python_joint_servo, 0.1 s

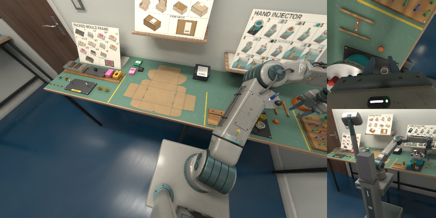R joints 12 63 -77 75 60 86 -18, 465 -449 126, 0 0 -100, -90 -43 0, 38. Torso joints 464. Base. Camera -10 168 635, 51 14 -85, 26 -97 0
arm.servo_j([0.208, 1.091, -1.343, 1.306, 1.050, 1.500, -0.309])
arm.gripper.move(0.038)
torso.move(0.464)
base.move(0.000, 0.000, 0.000)

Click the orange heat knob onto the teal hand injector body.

arm.servo_j([0.219, 1.061, -1.272, 1.316, 1.000, 1.447, -0.727])
